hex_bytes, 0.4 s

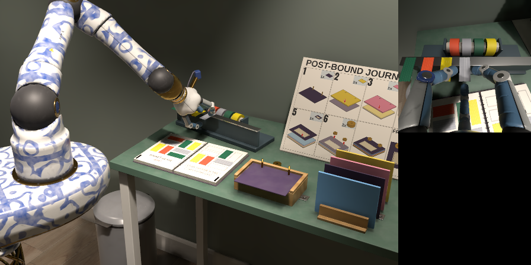R 3 674 1541, 48 68 56, 44 37 -82, 36, tips 0 -24 147, 20 12 146, -27 15 147. Base. Camera 762, -1 43 90, 100 1 0

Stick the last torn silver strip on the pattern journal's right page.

8117FB824800800800DAF8008518007C27E080185A7CB800800800800
